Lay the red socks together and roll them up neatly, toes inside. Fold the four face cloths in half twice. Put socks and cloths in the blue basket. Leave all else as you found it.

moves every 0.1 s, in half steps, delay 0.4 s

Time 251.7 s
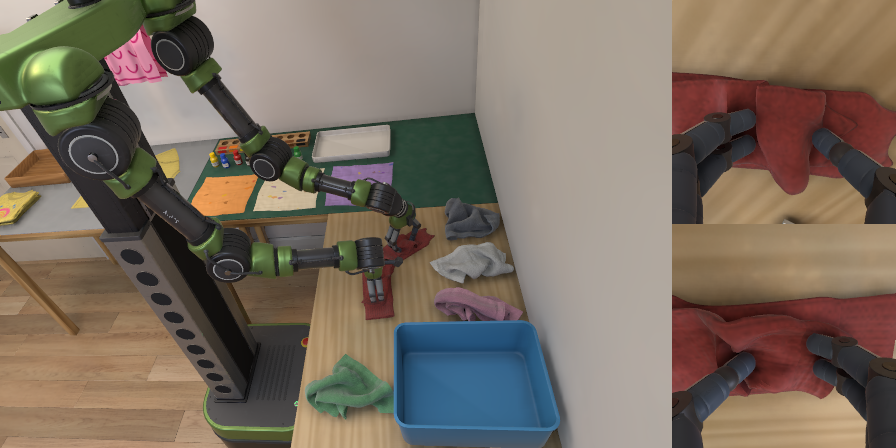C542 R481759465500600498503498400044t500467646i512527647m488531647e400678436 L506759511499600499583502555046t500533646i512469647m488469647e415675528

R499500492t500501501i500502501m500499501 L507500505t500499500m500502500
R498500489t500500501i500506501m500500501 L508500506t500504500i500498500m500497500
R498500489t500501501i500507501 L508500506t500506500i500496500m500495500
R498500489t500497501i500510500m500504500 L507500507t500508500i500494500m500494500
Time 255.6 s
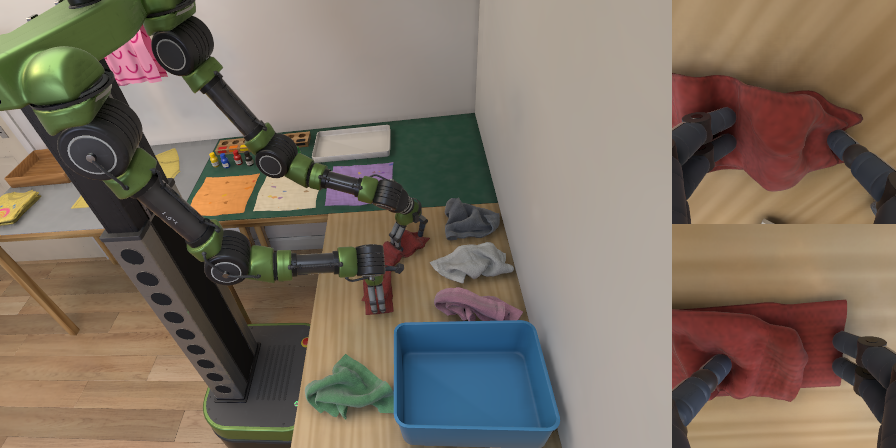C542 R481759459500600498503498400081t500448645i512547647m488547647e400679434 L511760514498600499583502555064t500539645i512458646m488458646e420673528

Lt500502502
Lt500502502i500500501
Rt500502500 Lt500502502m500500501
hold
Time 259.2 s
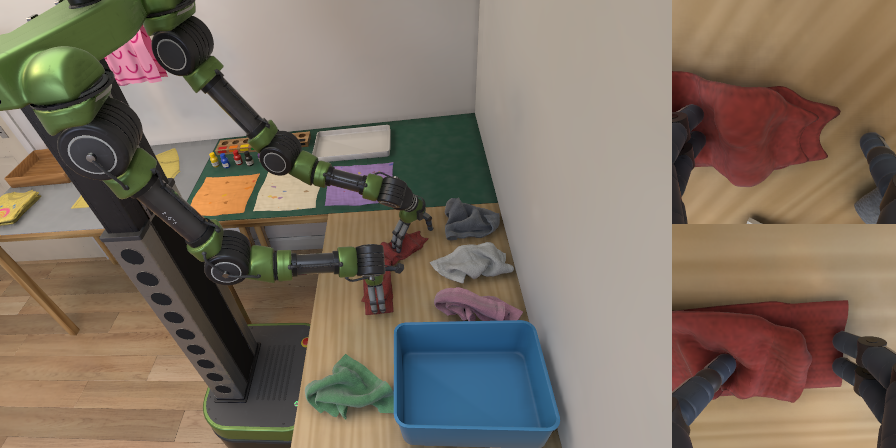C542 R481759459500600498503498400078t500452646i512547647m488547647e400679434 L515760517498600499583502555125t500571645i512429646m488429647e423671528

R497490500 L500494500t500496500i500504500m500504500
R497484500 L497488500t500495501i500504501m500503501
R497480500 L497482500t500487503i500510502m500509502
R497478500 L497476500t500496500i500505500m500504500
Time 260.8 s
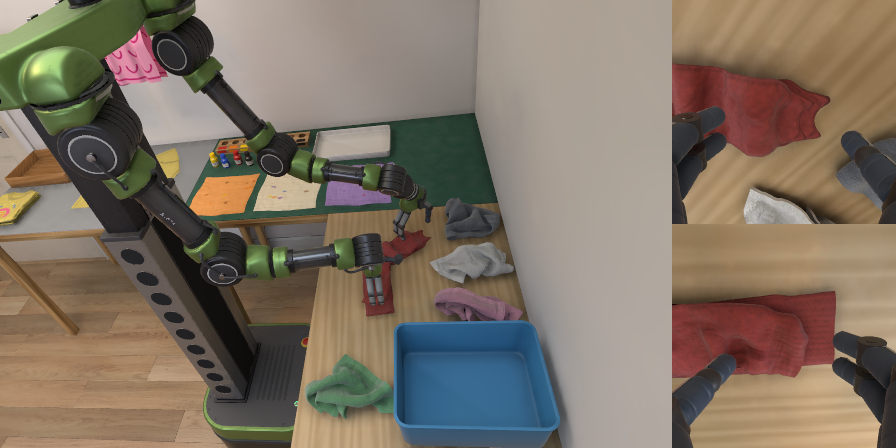C542 R481750459500600498503498400078t500452646i512547647m488547647e397679434 L516749518498600499583502555092t500555646i512446647m488446647e420673530

R499498502 Lt500504500i500498500m500499500
R499496502 L497496500t500503500
Re500512500 Le500512500
Re498522499 Le499522502
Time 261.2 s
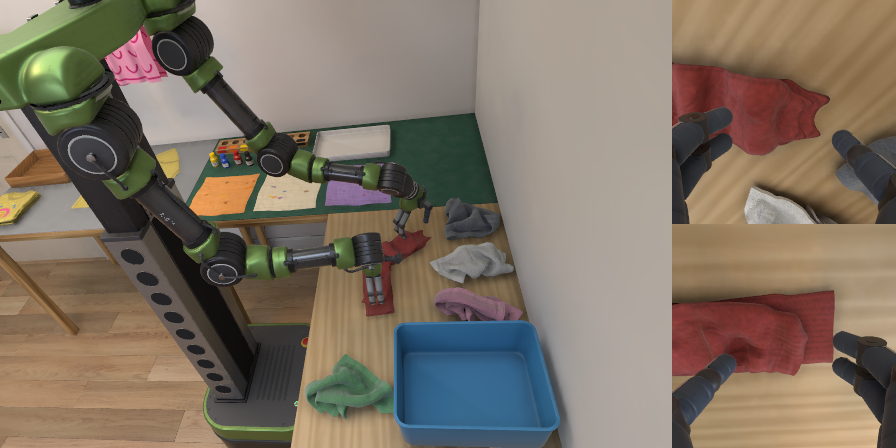C542 R481750459500600498503498400078t500452646i512547647m488547647e397679434 L516749518498600499583502555078t500547646i512453647m488452647e420673530

Re498534499 Le497534500
Re498538499 L500496500e497540500
Re498544499 Le497546500
Re498548499 Le497548500
Re500548500 Le499550502
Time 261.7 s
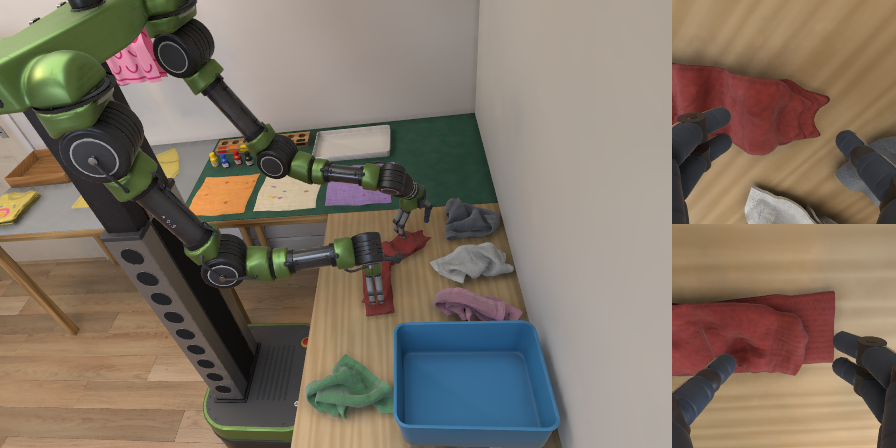C542 R481749459500600498503498400078t500452646i512547647m488547647e397681434 L515749518498600499583502555084t500551646i512450647m488450647e419675530

Re503548500 Le500548500
Re503544500 Le500544500
Re504538501 Le503538500
R498500499e504530501 L497500500e503530500
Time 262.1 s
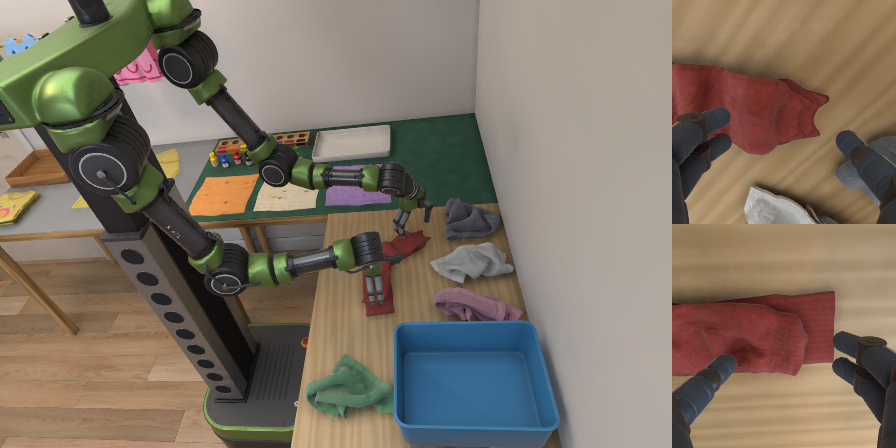C542 R481749459500600498503498400078t500452646i512547647m488547647e396689434 L516748518499600499583502555084t500551646i512450647m488450647e418683530

Re504522501 Le503522500
hold
hold
hold
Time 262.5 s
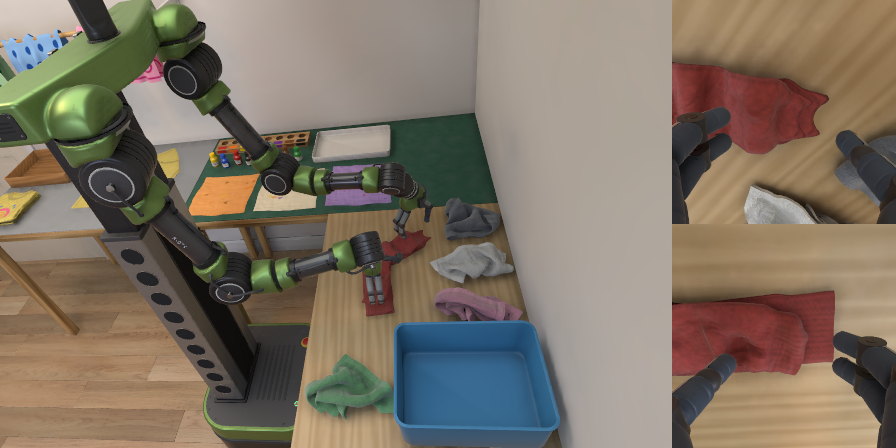C542 R481749459500600498503498400078t500452646i512547647m488547647e396697434 L516748518499600499583502555084t500551646i512450647m488450647e418691530

R497498500 Li500501500m500501500
R495484497 L500500500t500497500i500502500m500502500
R493470493 L501502498499500502500t500489500i500509500m500508500
R491460489 L501502498t500495500i500505500m500505500
R490460486 L501502498t500496500i500505500m500505500
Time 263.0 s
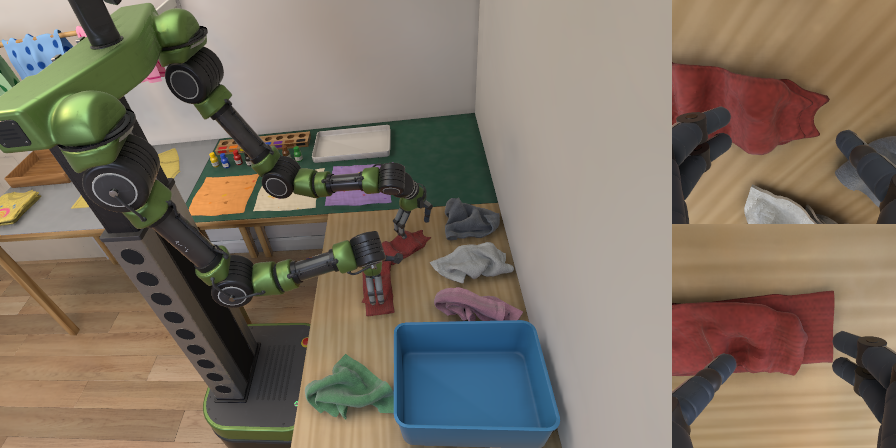C542 R481749459500600498503498400078t500452646i512547647m488547647e396699434 L516748518498600499583502555084t500551646i512450647m488450647e418694530

R490460483 L503504500499500502500t500497500m500502500
R490460483 L503504500t500490499i500507500m500507500
R488462482 L503506500497500500500t500497500i500503500m500503500
R488466482 L501508498497500500500t500495500i500505500m500505500
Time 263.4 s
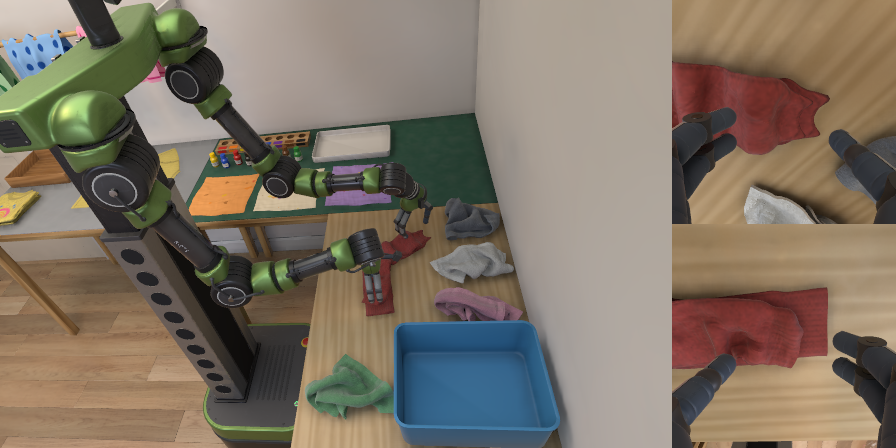C542 R481746458500600498503498400078t500452646i512547647m488547647e396700433 L516749517498600499583503555072t500544646i512456647m488455647e419693530

R488470479 L500508500498500503500t500497500i500505500m500505500
R489474478500502500500 L500508500t500495500
R489476478500504500500 L500510500t500495500i500505500m500505500
R489478478500508500500 L500510500499500502500t500495500i500505500m500505500
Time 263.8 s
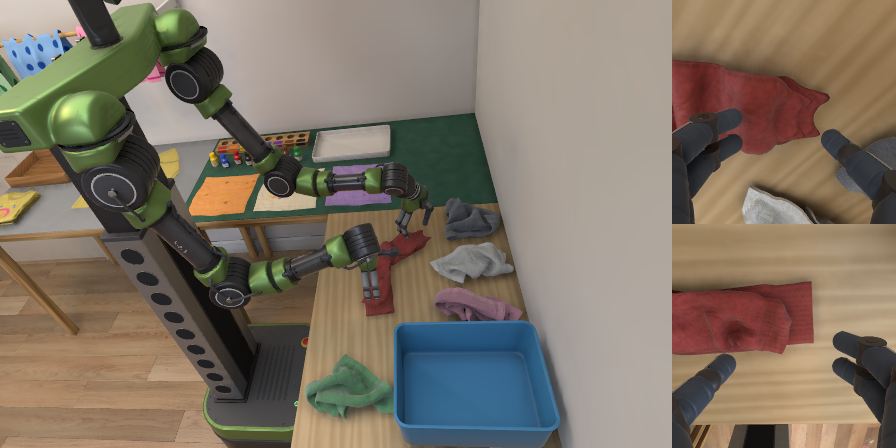C542 R479739455500600498503498400078t500452646i512547647m488547647e395700433 L517750517497600498583504555061t500538645i512460647m488460647e420693530

R488480475500510500500 L500510500t500495500i500505500m500505500
R487480474500510500500 L500510500i500505500m500505500
R486482471500510500500 L497512500499500502500i500502500m500502500
R486482471500510500500 L497514500t500489497i500508498m500509498
